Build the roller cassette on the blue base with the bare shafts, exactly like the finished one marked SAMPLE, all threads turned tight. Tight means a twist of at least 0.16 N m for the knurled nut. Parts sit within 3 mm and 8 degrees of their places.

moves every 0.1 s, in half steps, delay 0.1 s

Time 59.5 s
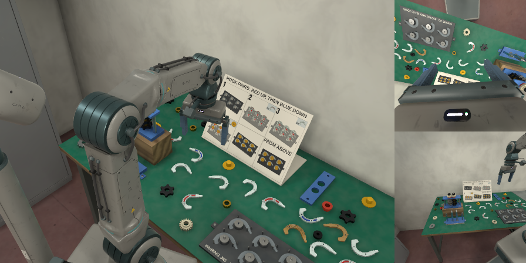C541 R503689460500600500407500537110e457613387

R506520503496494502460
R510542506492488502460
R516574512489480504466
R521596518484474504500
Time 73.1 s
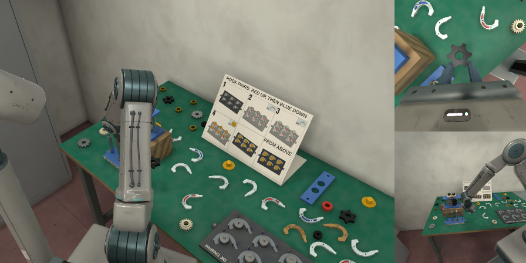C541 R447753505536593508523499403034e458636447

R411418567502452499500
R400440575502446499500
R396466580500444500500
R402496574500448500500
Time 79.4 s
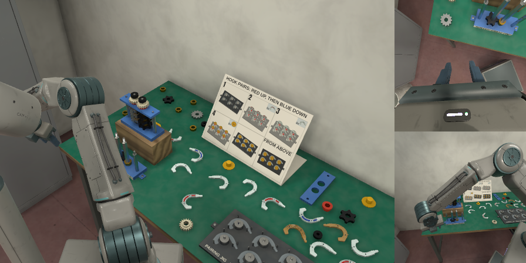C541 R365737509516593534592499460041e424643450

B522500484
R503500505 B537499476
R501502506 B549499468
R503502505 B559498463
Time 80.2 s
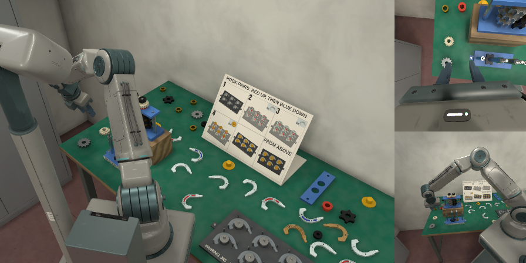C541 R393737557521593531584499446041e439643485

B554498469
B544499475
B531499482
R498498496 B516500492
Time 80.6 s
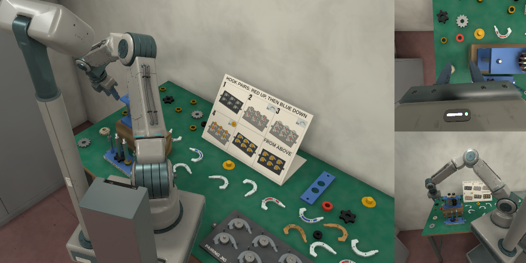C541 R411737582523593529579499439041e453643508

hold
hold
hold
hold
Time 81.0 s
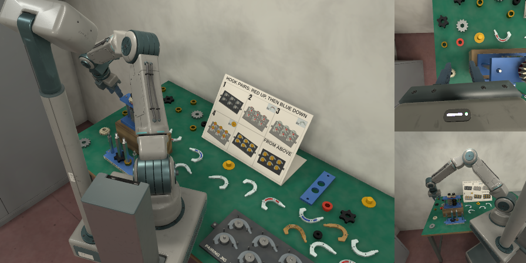C541 R413737584523593529579499438041e455643512

hold
hold
R516500516500502500500
R535500538502506499500
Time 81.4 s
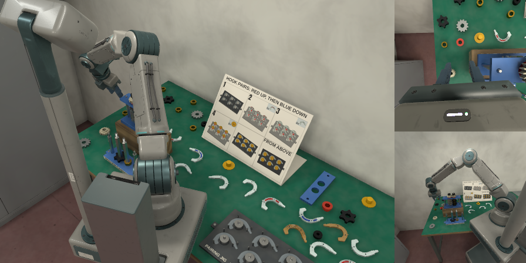C541 R413737584523593529579499438041e455643511

R561502565502512499500
R578502580504514498500
R594508585504516498500
R605512579504516495500
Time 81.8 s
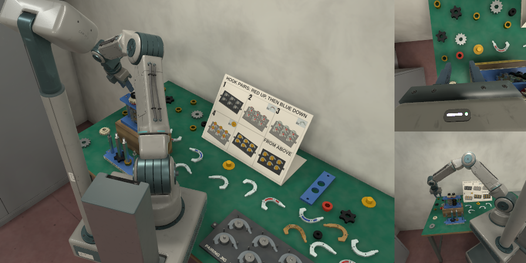C541 R428738599527592528572499431041e459649517

R612520571504518495500
R615528560505518497500
R621536546504518498500
R621542534503518496500
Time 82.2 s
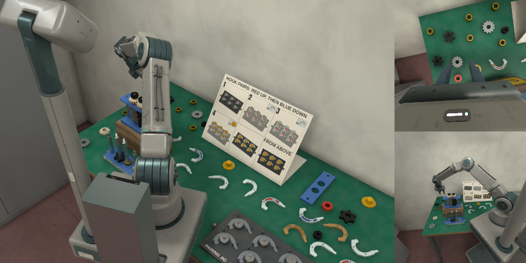C541 R448742610532591527564500424041e464654521

R622546522504518495500
R621550513504518495500e548526513
R623552508504516495500
R625554507503516496500
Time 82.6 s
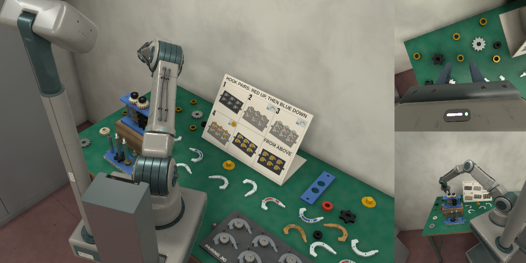C541 R476753615538589524553500415041e475661525

R622554506503516496500
R622554506503518496500
R622554506503518496500
R621554504503516496500
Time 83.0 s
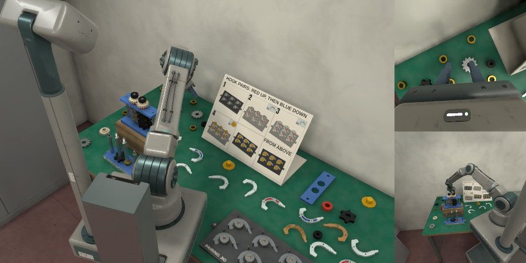C541 R497763616543588521544500410041e482667527

R610550506503514496500
R593546504503512496500
R563540502501508497500
R535532501502504499500
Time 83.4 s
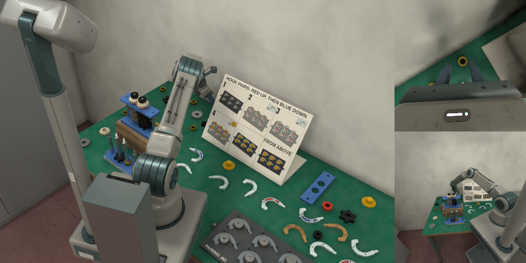C541 R518773616546587517535500406041e490677529

R512518500502502499500
hold
hold
hold
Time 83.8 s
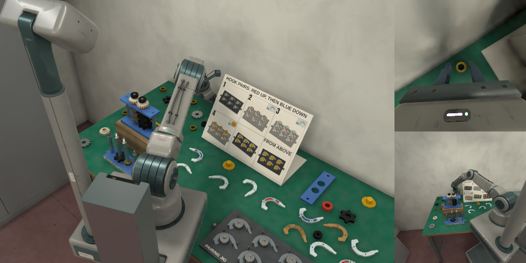C541 R521776616547587517534500406041e491680530

R500522500
R500544500
R502554499
R502542499
R501524497
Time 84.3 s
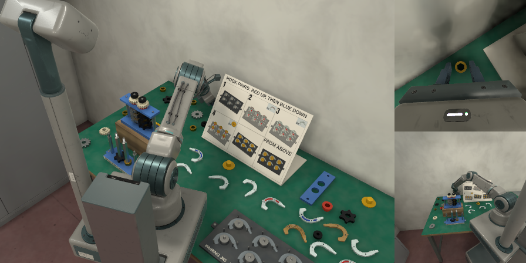C541 R521783616547587517534500406041e491685532

hold
hold
R500498500500500500460
R500500500
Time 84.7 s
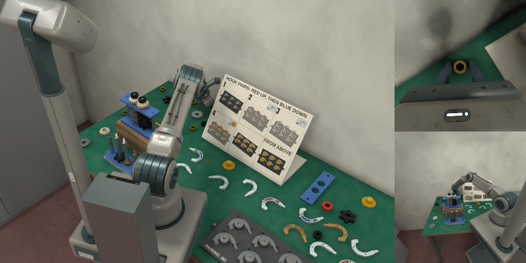C541 R521786616547586517534500406041e491687532

hold
hold
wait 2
R497478499
R493452495500498500500e509462488
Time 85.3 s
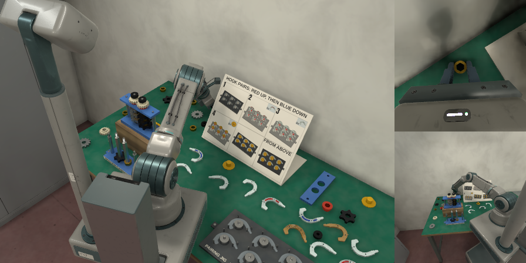C541 R521786616547586517534500406029e491687532

R471424477500496500500e503422476
R448414455498492501500e491396466
R427410442498490501500
R420412437498490501500
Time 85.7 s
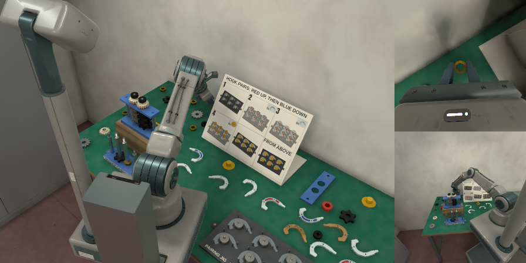C541 R516774612547586519537500407029e490673528

R418414433500490500500
R418414433500490500500
R418414433498490501500
R418414433498490501500
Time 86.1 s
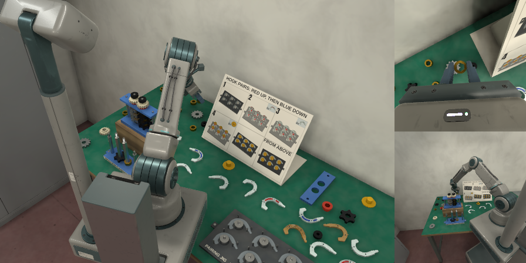C541 R500756599545586522544501410029e484651517

R422414433498490501500
R420414432500488500500
R418414433500488500500
R416414434498488501500
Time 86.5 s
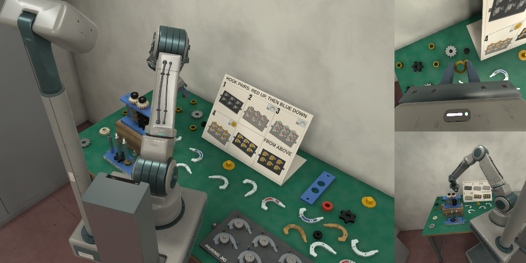C541 R484739586543587526550501414029e477635503

R418414433498490501500
R418416433498490501500
R413422429500488500500
R408432427500488500500
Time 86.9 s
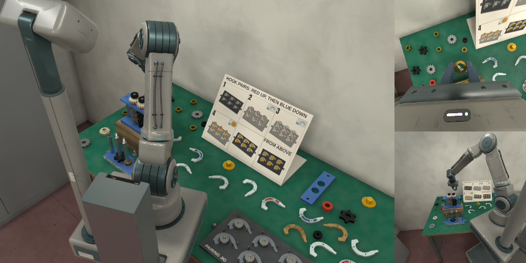C541 R468722573541587529557501418029e471624487

R405446422499486498500
R399462419497486499500
R396484418498486501500
R395504416498486501500
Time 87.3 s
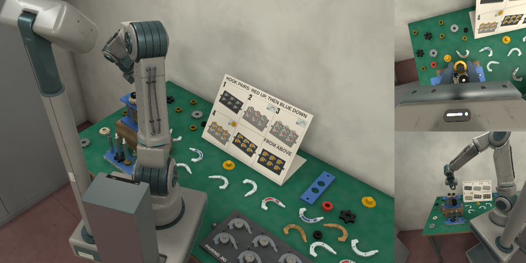C541 R449711558539586533564500424029e465617472

R401526420498486501500
R406544424498488501500
R422562438500490500500
R442572452500492500500
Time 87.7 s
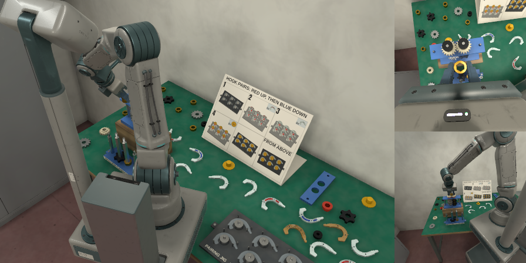C541 R427716541535587536572500430029e459617470

R462578468
R478580480499496503500
R491578491
R496572497e483528557
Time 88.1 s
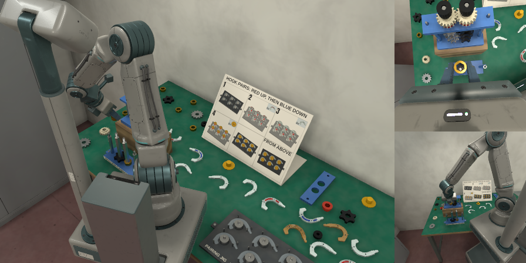C541 R420730535534587537574500433029e455620478

R500560500
R499546498500500500500
R499524498
hold
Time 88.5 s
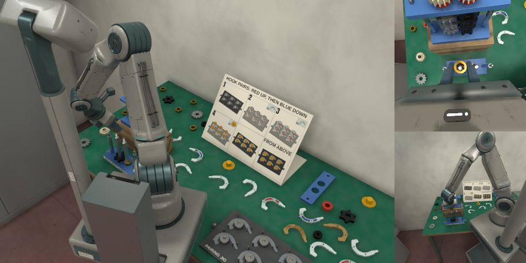C541 R419743535533587537574500433029e452625487

hold
hold
hold
R498516501
R495530503499500498500
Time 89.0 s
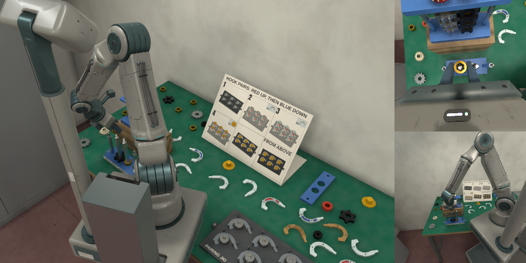C541 R419744535533587537574500433029e451625488

R495540503
R498538501
R502546499
R502558499
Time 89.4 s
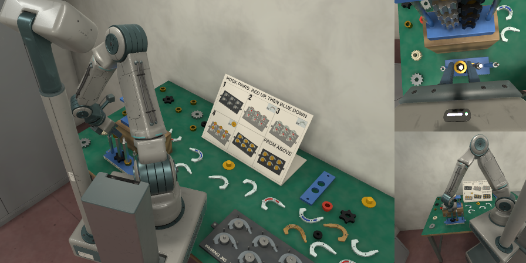C541 R418751535534587537574500433029e447631495

R503574501
R502584499
R503584501
R502576499
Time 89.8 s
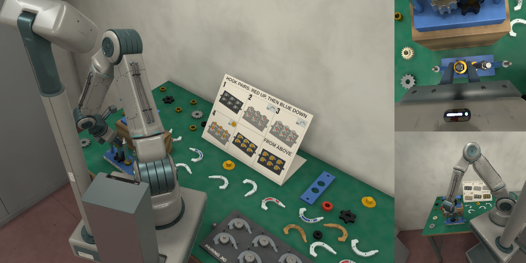C541 R418764535534587537574500433029e443637502

R502556499
R503536501
R502516499
hold
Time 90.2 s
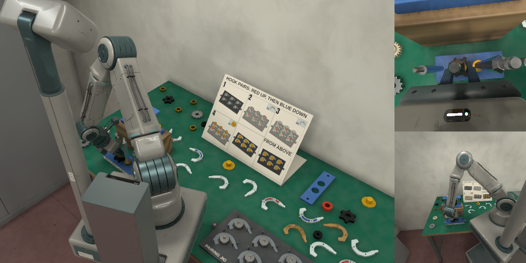C541 R418776535533587537574500433029e437646509

hold
R503498501500500500510
R503498501500500500507
hold
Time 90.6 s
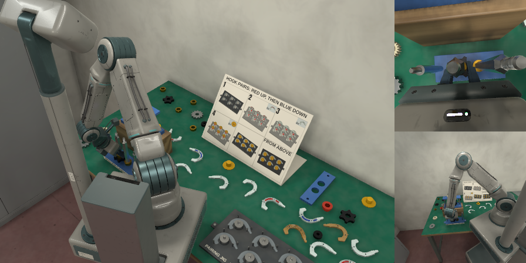C541 R419777535533587537574500433039e437647509

R497500499
hold
hold
hold
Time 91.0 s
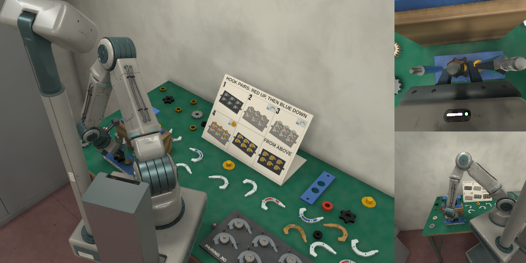C541 R419777535533587537574500433036e437647510

R500474500
R500446500e527462474
R500410500e542440452
R502390499e550428436
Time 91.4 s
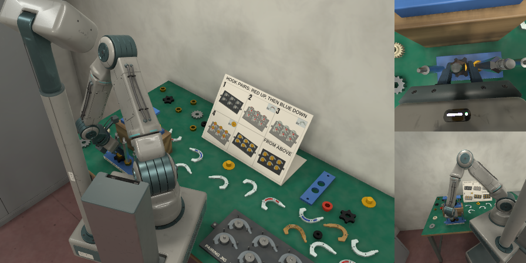C541 R418772535533587537575500433036e439643507

R501378502
R504376503
R514376513500504500500
R524376523498508501500
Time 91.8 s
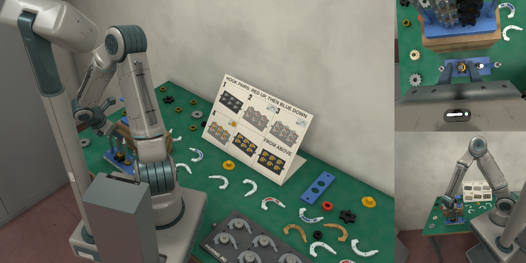C541 R419749535533587537575500433036e449629493

R537380539498512501500
R550388550496514502500
R565402565496516502500
R575416575496520502521
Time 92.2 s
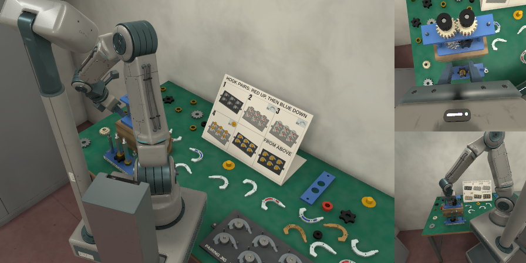C541 R425725542535588534570500428036e458619477

R586444585497524504500
R591472591497526504500
R595510594497524504500
R591538591497524504500
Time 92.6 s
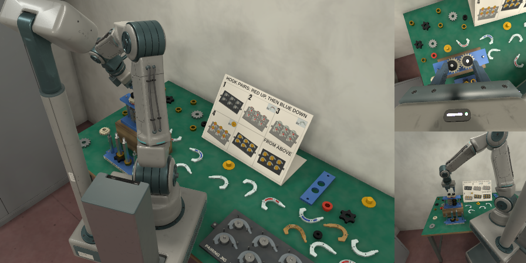C541 R442713558537589526558500418057e464619478

R586564585498522505500
R581578581498522505500
R579586578498520505500
R575588578500520504500
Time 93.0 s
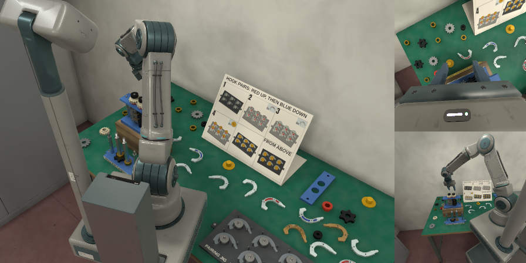C541 R459723575537591518544499410057e470628494

R574588576500520504500
R574588576500520504500
R576590577500520504500
R575590578500520504500e536598574
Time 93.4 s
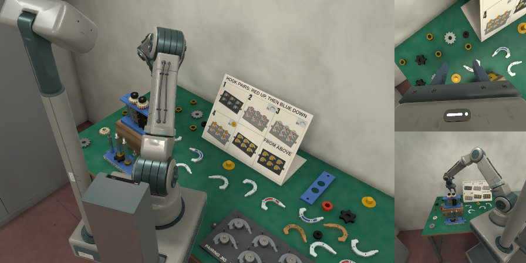C541 R475741590536592511531499405057e476642511

R568592570500518504500
R559596561500516504500
R542598543501512502500
R523596529501508502500
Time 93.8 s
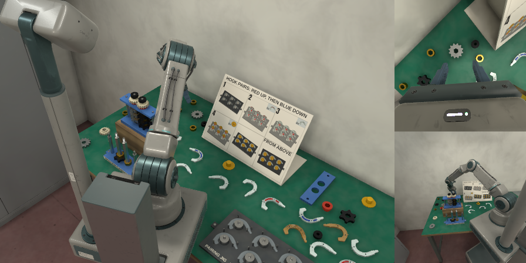C541 R489759604535594506518499402057e482662524

R508578514
R500554504
R498526501
R499510498
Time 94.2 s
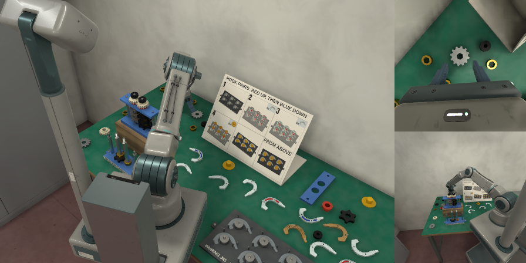C541 R492775608534594504515499401057e483674530

hold
hold
hold
R502514499
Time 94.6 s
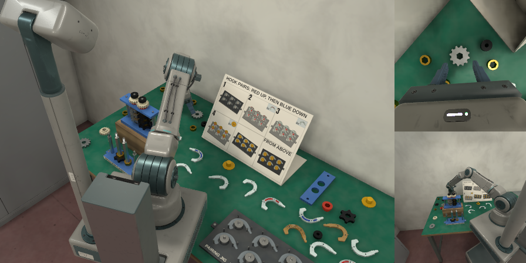C541 R492776607534594505515500401057e483675530

R503528501
R500540500
R498540501503498501500
R498536501
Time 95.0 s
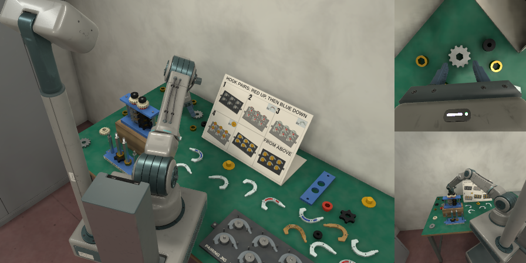C541 R492782608534594505515500401057e483678531

R500526500
R500514500
hold
hold
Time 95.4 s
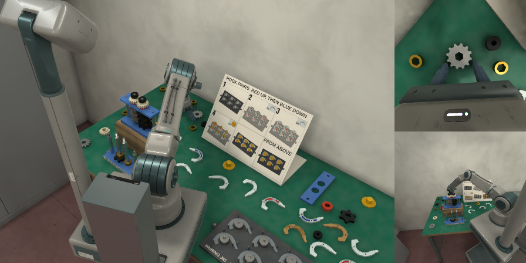C541 R492786608534594506516501401057e483681532

R500500500500500500460
R500500500500500500460
R500500500500500500460
R500502500500500500490
R500502500500500500490
R500502500500500500490
hold
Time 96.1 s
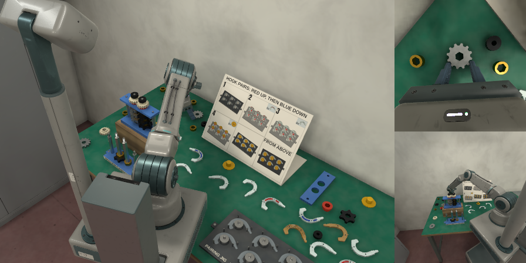C541 R492786608534594506516501401043e482681532

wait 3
R499476498
R495448491500498500500
R484418466500494500500
R472406436500488500500
R463398415499484498500
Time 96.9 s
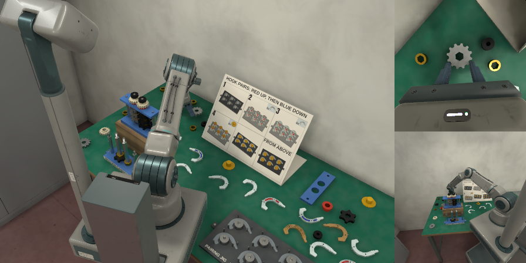C541 R491778605534594507517501402043e483673530

R461398407499484498500e498380426
R458402407497484499500e497388420
R460404406498482501500
R460402406498482501500
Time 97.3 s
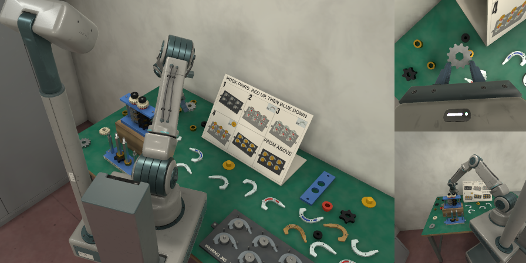C541 R483759588533594511528501404043e482649515

R459402404500482500500
R458402407499484498500
R458404407497484499500
R458404407498482501500
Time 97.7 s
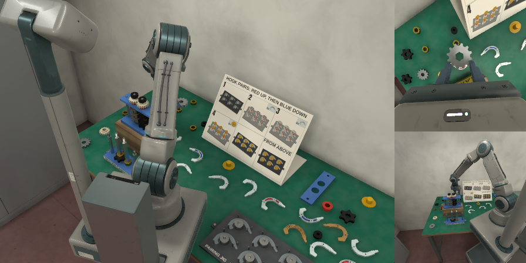C541 R475739570531594515540501408043e479630495

R457404405500482500500
R448412401500480500500
R435426401497480499500
R418456404497478499500
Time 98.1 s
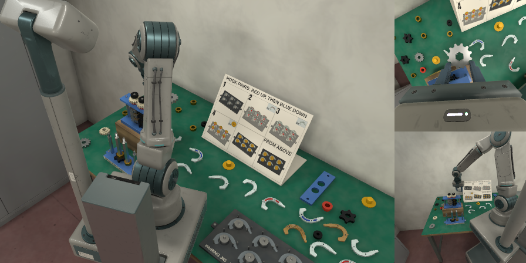C541 R464719548529594519553501415043e469615464

R403488410500476500500
R393526422500476500500
R392554436498480501500
R393576451498482501500
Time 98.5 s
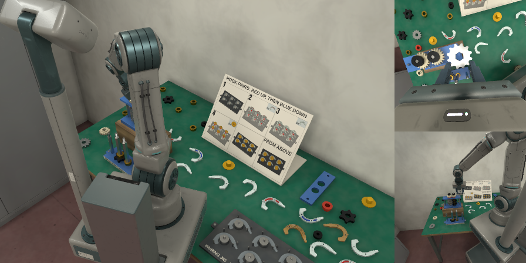C541 R448717533526594523564501423043e463613453

R401584461498484501500
R414586467500486500500
R431584474500488500500
R459570484
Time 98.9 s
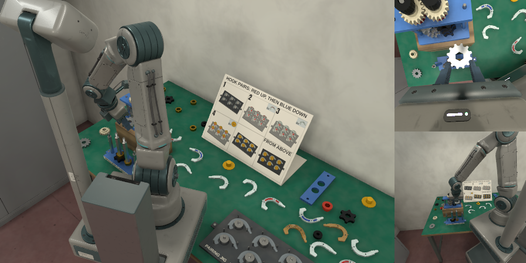C541 R428733525524594525572500431043e462616469

R484550491
R499524498
R502508499
hold
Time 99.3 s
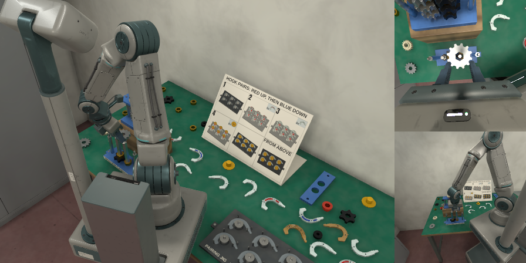C541 R423744523523594526574500433043e458621481

hold
hold
R500514500
R500530500498498501500
R500538500
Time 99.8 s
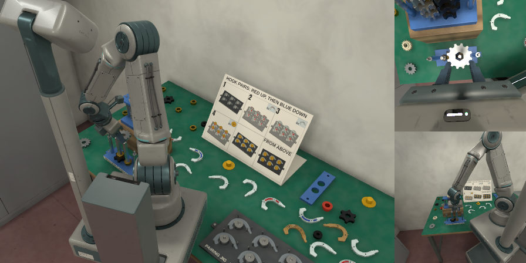C541 R423747523523594525574500433043e458622484

R500536500
R501546497
R501558497
R500574500
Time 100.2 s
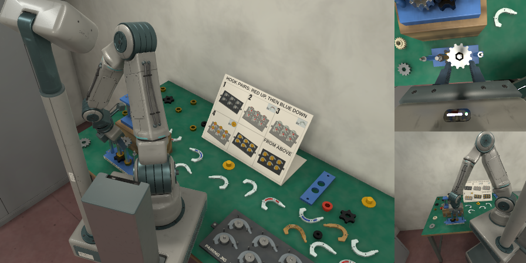C541 R423755523522594525575500434043e455625489

R500582500
R500580500e465556565
R500570500e471552555
R502552499
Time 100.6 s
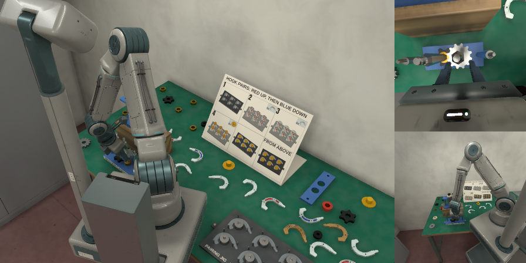C541 R422771523522594525575500434043e449635502

R502534499
R500516500
hold
hold
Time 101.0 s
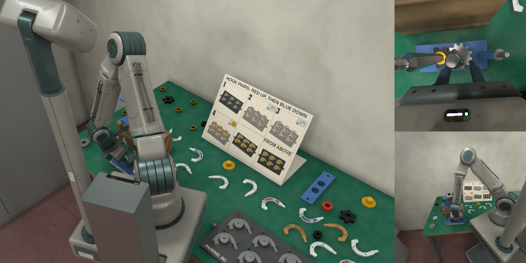C541 R423778523522594525575500434043e445642508

hold
R502498499500500500510
R502498499500500500507
hold
hold
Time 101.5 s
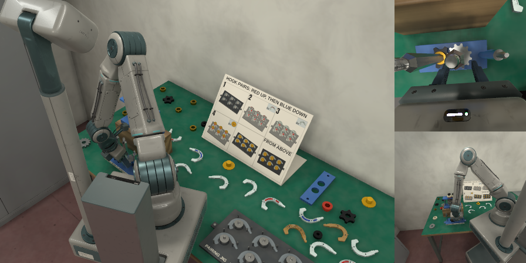C541 R423777523522594525575500434050e445641508

hold
hold
R500478500
R500452500
R499420498
